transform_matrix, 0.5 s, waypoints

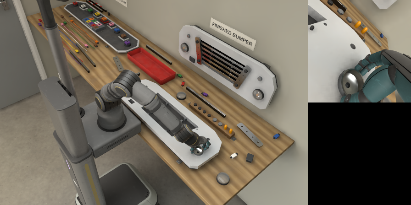R 297 -391 66, 0 0 -100, 97 -26 0, 52, tips 13 5 105, 21 70 106, 5 70 105. Base. Camera -357 -882 1162, 44 56 -70, 79 -62 0
matrix: 0.259 0.966 0.000 0.297 0.966 -0.259 0.000 -0.391 0.000 0.000 -1.000 0.066; gripper: 0.052; thumb: 0.013 0.005 0.105; index: 0.021 0.070 0.106; middle: 0.005 0.070 0.105
base: 0.000 0.000 0.000

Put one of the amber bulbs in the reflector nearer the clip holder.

matrix: 0.158 0.987 0.002 0.377 0.987 -0.158 0.000 -0.393 0.000 0.002 -1.000 0.103; gripper: 0.035; thumb: 0.013 0.015 0.105; index: 0.020 0.062 0.106; middle: 0.005 0.063 0.105
